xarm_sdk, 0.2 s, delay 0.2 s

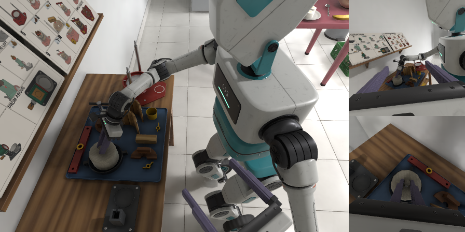R 621 -81 98, 49 13 -86, 25 -97 0, 23. L 290 280 416, 35 -93 -7, -94 -35 -3, 128. Base. Camera 410 475 918, -12 -62 -78, -98 22 -2
right.set_servo_cartesian([621.1, -80.9, 97.6, 180.0, -30.3, 14.5])
right.set_gripper_position(155)
left.set_servo_cartesian([290.4, 280.4, 415.7, -154.5, -85.5, -95.0])
left.set_gripper_position(850)
base.move(0.0, 0.0, 0.0)

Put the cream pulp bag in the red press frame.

right.set_servo_cartesian([620.4, -84.1, 122.6, 180.0, -30.2, 14.4])
right.set_gripper_position(1)
left.set_servo_cartesian([290.4, 280.3, 415.8, -154.4, -85.6, -95.0])
base.move(0.1, 0.0, 0.0)
